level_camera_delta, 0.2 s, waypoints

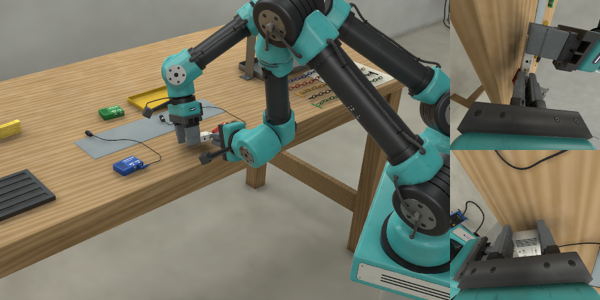R -68 808 1420, 17 94 -29, -49 34 80, 44. L 14 793 1404, -50 34 80, -18 -94 29, 6. Camera 840, 2 51 86, 100 -4 0

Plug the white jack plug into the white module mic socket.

R500500500500500500486 L493501497500499500494
